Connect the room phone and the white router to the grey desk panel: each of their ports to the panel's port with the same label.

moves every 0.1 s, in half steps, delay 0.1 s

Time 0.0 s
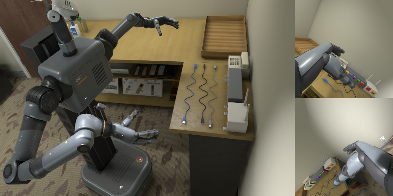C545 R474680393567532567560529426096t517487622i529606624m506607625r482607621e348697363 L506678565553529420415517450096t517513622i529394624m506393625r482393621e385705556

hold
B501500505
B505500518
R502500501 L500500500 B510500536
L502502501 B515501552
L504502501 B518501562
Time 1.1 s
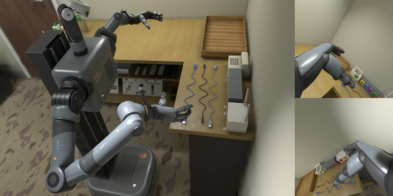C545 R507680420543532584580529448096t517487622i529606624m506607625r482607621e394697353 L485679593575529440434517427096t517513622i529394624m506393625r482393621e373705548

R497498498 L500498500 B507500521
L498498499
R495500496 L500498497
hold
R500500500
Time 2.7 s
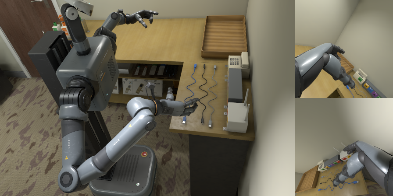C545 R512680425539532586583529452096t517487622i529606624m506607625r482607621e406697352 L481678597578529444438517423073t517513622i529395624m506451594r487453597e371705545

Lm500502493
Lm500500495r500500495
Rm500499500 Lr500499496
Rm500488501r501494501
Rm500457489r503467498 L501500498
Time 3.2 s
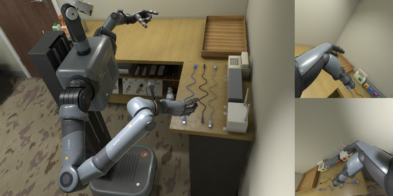C545 R512680425539532586583529452096t517487622i529606624m506607625r482607621e406697352 L481678597578529444438517423071t517513622i529395624m506456575r487460568e371705545

Ri500499500m500442465r505439475
Rm500456456r504445454
Rm500480466r502470451
Rr500492473
Rm500498493
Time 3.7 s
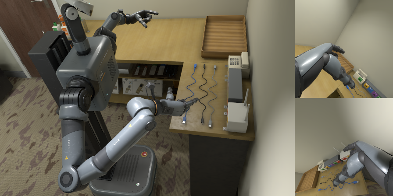C545 R512680425539532586583529452071t517487622i529605624m506546583r487541580e406697352 L481678597578529444438517423071t517513622i529395624m506456575r487460567e371705545

Rm500499495r500500495
Re498488493
Re494462478 L499500502
Re490442470
Re490430470
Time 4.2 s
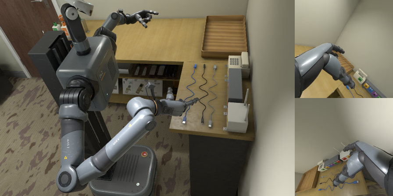C545 R512680425539532586583529452071t517487622i529605624m506544575r487541567e405693350 L481678597578529444438517423071t517513622i529395624m506456575r487460567e371705545

R500500500e492428474
Re493430477
Rt500501500i500497501e495428481 Lt500499500i500503501
R500504500507500500500t500506502i499488502e496454492 L503500500502500501500t500494502i499512502
R502506501516502502500t500512502i498484501 L507502498t500488502i498516501
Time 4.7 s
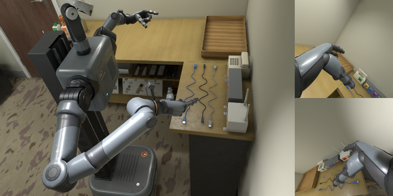C545 R512680425539532586583529452070t517487622i529604624m506544575r487541567e404674343 L481678597578529444438517423071t517513622i529396624m506456575r487460567e371705545

R506512502529506502500t500514501i499487500 L513506493506502502500t500486501i499513500
R509516505543508503500t500511500i499490500 L521508489512502504500t500489500i499510500
R510520507553508503500t500509499i499489500 L529512485515502507500t500491499i499511500
R510522507555508504500t500511500i499488500 L537516481517502508500t500489500i499512500
R511522509555510504500t500513500i499489500 L543518477520504507500t500487500i499511500
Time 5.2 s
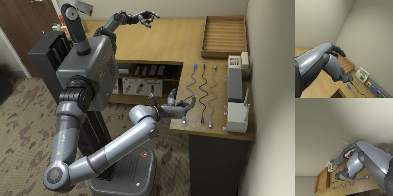C545 R514682426543505590580544459043t517504624i527584625m506544575r487541567e401683346 L485681595576536446437521425044t517496624i527416625m506456575r487460567e372704548

R510520510555510504500t500512500i499489500 L545520477521504509500t500488500i499511500
R510520510551508506500t500509500i500495500 L546518480523504510500t500491500i500505500e478442549
R510520510547508508500t500507500i500495500 L545516481521502509500t500493500i500505500e446358577
R507518510544508509500t500497500 L540520478518504509500t500503500e462356576
R507518510548506509500t500501500i499493499m500500499r500500499 L542524474518506509500t500499500i499507499m500500499r500500499e501418558
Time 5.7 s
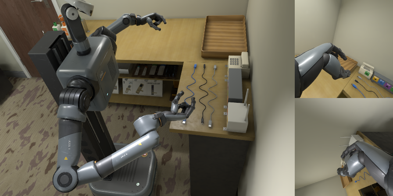C545 R517687429551466579574564480021t517520624i526570625m506544575r487541567e398701356 L497686590571552452432530433021t517480624i526430625m506456575r487460567e367690560

R511520511551506512500t500502500i500499500m500500499r500499500 L548522474521504509500t500498500i500501500m500501500r500501500e524476544
R515522514553508513500t500505500m500500501 L549522475524502508500t500495500r500501500e539532528
R513522515553508513500t500501500i500502500m500500501e510530526 L549520475524502508500t500499500i500498500r500500501e553576513
R512520514553508513500t500503500i500502500e521508506 L547520478523502510500t500497500i500498500e560578511
R510520513553508513500t500503500i500501500e515518519 L548522477524502511500t500497500i500499500m500499500e559554518
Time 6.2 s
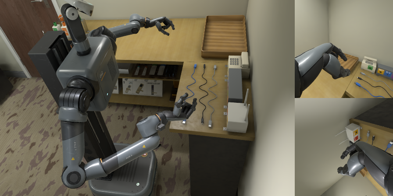C545 R520691432561440551566574508017t517522624i525568625m506544575r487540567e399712365 L510693583564566461427536442017t517478624i525432625m506457575r487460567e374687571

R512522514553508513500e507536540 L549522475524504511500e556534523
R512520517553508513500e504542551 L549520475524504508500e556526525
R512518517553508513500 L548522477523504510500r500500499e556520525
R513520515553508513500 L548522477523504510500e559516525
R513520515553510513500 L548522474523504510500e560512524
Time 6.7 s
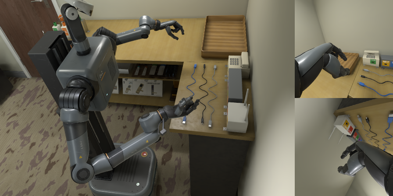C545 R524696434571431513560569540015t517524624i525568625m506544575r487540567e401720375 L523699577555579475421540453015t517476624i525432625m506456575r487460567e390697577

R512518517553510513500 L549522472523504510500e560508524
R514518518553510513500 L549522475523504510500e563504523
R515518517553510513500 L549522475524504508500e564500522
R516518515554512511500 L548524474524504508500
R517518518554512511500 L548524474524504511500
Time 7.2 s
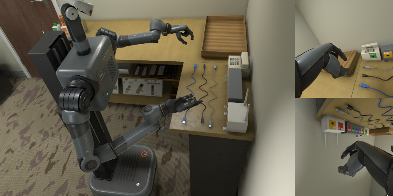C545 R528702437578444473558549565015t517524624i525568625m506544575r487540567e403729393 L536706571547588491416542465015t517476624i525432625m506456575r487460566e407699583

R517518518551512512500e521512551 L548522474523504510500
R517518518551512512500e539504522 L549522475523504510500
R519518517551514512500e552500507 L549524475523504510500
R521518516553516513500e558496507 L548522474523504510500
R519520517553516513500e560494508 L548522474523504510500
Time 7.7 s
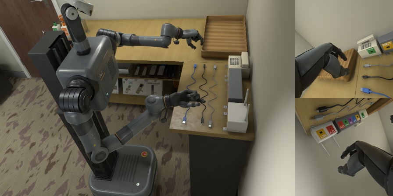C545 R533707441577474442563520575015t517524624i525568625m506544575r487540567e411731404 L549712564538592510411540478015t517476624i525432625m506456575r487460566e426696587

R519520517551518512500e561492509 L549524475521504509500
R522520517550520511500e563490513 L547526475521504509500
R522520517550522511500e564488519 L544524476523504510500
R523520515549524512500e560486526 L543524477523504510500
R525522517549526512500e560482531 L537526481523504510500
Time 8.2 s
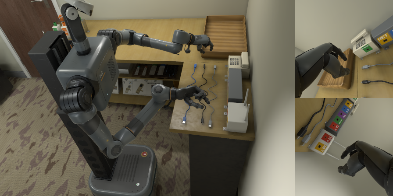C545 R538715445565514425576492565015t517524624i525568625m506544575r487540567e427729407 L561719558530591528407534489015t517476624i525432625m506456575r487460566e445695585

R527524518546528513500e561476529 L529528482523504510500
R525524517544530511500e563472526 L524530485523504510500
R521524511543532513500e558472527 L517532488521504509500
R517524508541536512500e550472531 L512532491521504509500
R514526505537540511500e547470531 L510532493523504510500
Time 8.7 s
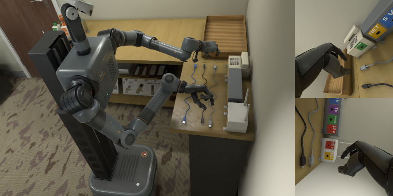C545 R544723449540553425592480534015t517524624i525568625m506544575r487540567e444722414 L569727554523585547404527499015t517476624i525432625m506456575r487460566e457696580

R512530504530542510500e547468531 L510532493523504510500
R513534503521546511500e550460536 L508532493521504509500
R512536504511548511500e551452545 L508528493518504509500
R511538506500550507500e553442553 L506522495515504507500
R509536505492546504500e546438558 L505516496512502504500
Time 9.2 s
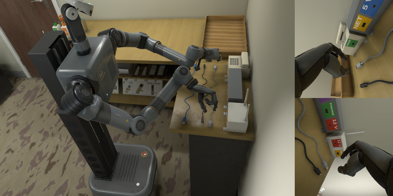C545 R546732450503572431598485489015t517524624i525568625m506544575r487540567e457712424 L571735553518576562402518508015t517476624i525432625m506456575r487460566e463697575

R508524503492536501500e534444551 L503512500508500503500
R504514501494522501500e520462536 L501506498503500502500
R501508498498510499500e508482516 L500502497502500501500
Re502496501
R500500497500500500500
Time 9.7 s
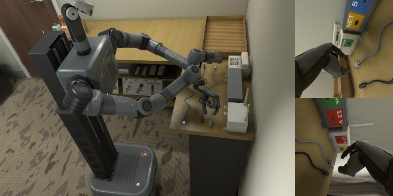C545 R547738451482568429591485463015t517524624i525568625m506544575r487540567e465700436 L572738553517572567401514509015t517476624i525432625m506456575r487460566e465698573

hold
hold
R498510496 L502512501500502500500
R497522490 L501524506
R499534484e501506486 L502536507502502501500
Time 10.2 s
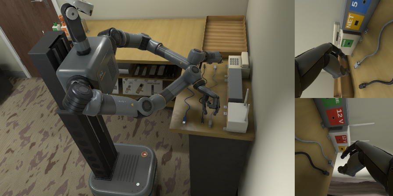C545 R547739450482568429591485463015t517524624i525568625m506544575r487540567e465700435 L572738553517572567402514510015t517476624i525432625m506456575r487460566e465698573

R499542482e503504480 L505542509
R500538487e503502487 L505538506
R500528493e501500496 L502528501
R500516497e501500498 L500516500
R498510499e501498498 L499510502
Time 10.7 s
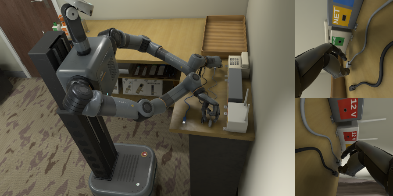C545 R546748447482568429591485463015t517524624i525568625m506544575r487540567e465701432 L573748554517572567402514511015t517476624i525432625m506456575r487460566e465701571

R500506500 L500506500
hold
L500502500
hold
Rt501503500i500497500 Lt501497500i500503500
Rt500505500i499495500 Lt501495500i500505500
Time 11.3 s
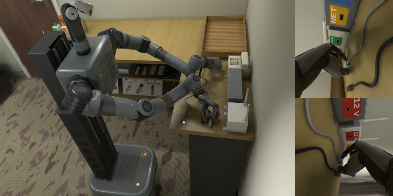C545 R546749447482568429591485463015t516525624i525568625m506544575r487540567e466701433 L573749554518572567402514511015t516475624i525432625m506456575r487460566e465701570

hold
Rt500505500i499495500 Lt500495500i499505500
Rt500505500i499495500 Lt500495500i499506500
Rt500505500i499494500 Lt500496500
Rt500505500i499493500 Lt500495500i499507500
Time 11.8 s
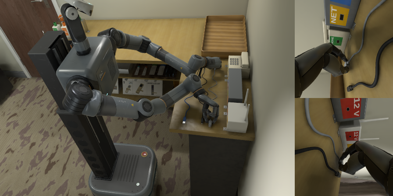C545 R546749447482568429591485463004t517532624i525562625m506544575r487540567e466701432 L573749554518572567402514511005t517468624i525438626m506456575r487460566e465701570

Rt500501500i499496500 Lt500495500i499507499
Rt501505498i499493497m500500499r500501499 Lt500497499i499506498
Rt502511496i499488495m500500497r500500497 Lt501492497i499510496m500500497r500500498
Rt502515495i499485494 Lt502487495i499515494r500500497
Ri499486494m500500497r500500497 Lt503486495i499515494m500500497r500500497
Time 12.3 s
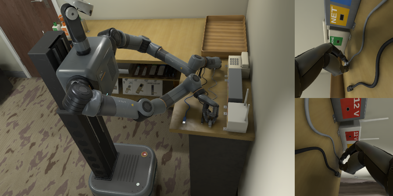C545 R546749446482568429591485463001t516534623i525559625m506544573r487540565e466701432 L573749554518572567402514511002t516466623i525441625m506456573r487460565e465701570

R500500500500498500500i499485494m500500497r500500497 L498502499499502502500t503486496i499516494m500500497r500500497
R500498500500496500500m500500497r500500497 L498498499499504502500m500500497r500500497
R500492500500492500500t504509498i499490497m500500497r500500497e504504472 L497492500500508500500m500500497r500500497
R497482500500482500500t504506499i499494498m500500497r500500497e507508448 L499482502500516500500t504488497i499513495m500500497r500500497
R494474501501474498500m500500497e503512434 L499474502500524500500t504492498i499508497m500500497
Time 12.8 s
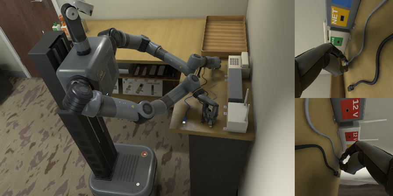C545 R547748447486568428593484467001t515534623i525559625m506544569r487540560e466702430 L573748554521572566402514516001t515466623i524442625m506456569r487460561e464700572

R495470504500468497500m500500497r500501498e498512433 L497468500498532499500t504493498i499507497m500500497r500499498
R497468508500466497500 L495466496498536499500m500500497
R501470516501464498500 L495468496498538499500i499509497r500499499
R503474525501462498500 L498472496497538498500r500499499
R506476532501462498500 L496478495497536498500t502493498i499508498r500499499
